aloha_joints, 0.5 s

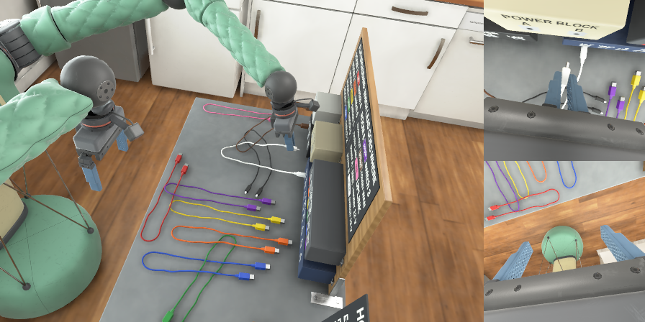R joints 119 48 -94 118 -65 97 -110, 619 -169 309, 0 0 -100, 0 -100 0, 110. L joints 111 33 -117 79 98 -64 40, 990 218 120, 31 -3 -95, -7 -100 0, 11. Torso joints 453. Camera 968 -636 902, -10 68 -72, 97 23 8
[1.929, 0.584, -2.039, 1.387, 1.710, -1.118, 0.695, 0.10, 2.074, 0.844, -1.632, 2.057, -1.135, 1.691, -1.912, 1.00, 0.453]

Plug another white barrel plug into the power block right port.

[1.929, 0.519, -2.034, 1.283, 1.718, -1.165, 0.780, 0.00, 2.074, 0.844, -1.632, 2.057, -1.135, 1.690, -1.912, 1.00, 0.453]
